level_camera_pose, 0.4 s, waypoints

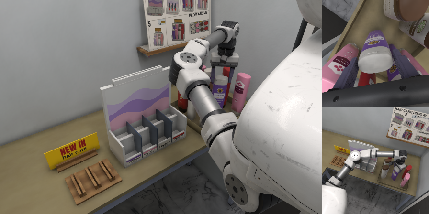R 274 486 930, 1 100 1, -100 1 8, 66. Base. Camera 701, 0 57 82, 100 0 0
R569621482501600501400501508066 B500500500

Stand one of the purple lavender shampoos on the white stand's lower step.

R569621482501600501400501508056
